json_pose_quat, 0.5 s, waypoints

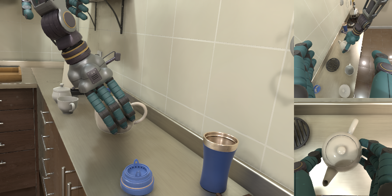R 832 -51 971, 53 1 -85, 1 -100 -1, 129, tips 0 -83 232, 37 65 235, 0 74 235, -37 67 235. L 693 262 1316, 36 -82 -45, -93 -30 -20, 202, tips 0 120 232, 37 -117 234, 0 -117 234, -37 -117 234. Camera 520 -858 1266, 46 85 -25, 88 -46 8
{"right": {"position": [0.832, -0.051, 0.971], "rotation": [0.005, -0.961, -0.004, -0.277], "gripper": 0.129, "thumb": [0.000, -0.083, 0.232], "index": [0.037, 0.065, 0.235], "middle": [0.000, 0.074, 0.235], "ring": [-0.037, 0.067, 0.235]}, "left": {"position": [0.693, 0.262, 1.316], "rotation": [0.234, 0.655, -0.544, 0.469], "gripper": 0.202, "thumb": [0.000, 0.120, 0.232], "index": [0.037, -0.117, 0.234], "middle": [0.000, -0.117, 0.234], "ring": [-0.037, -0.117, 0.234]}}

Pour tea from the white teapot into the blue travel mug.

{"right": {"position": [0.833, -0.050, 0.975], "rotation": [-0.054, -0.945, 0.168, -0.277], "gripper": 0.114, "thumb": [0.000, -0.052, 0.230], "index": [0.037, 0.051, 0.234], "middle": [0.000, 0.052, 0.233], "ring": [-0.037, 0.051, 0.234]}, "left": {"position": [0.692, 0.262, 1.317], "rotation": [0.233, 0.655, -0.545, 0.469]}}
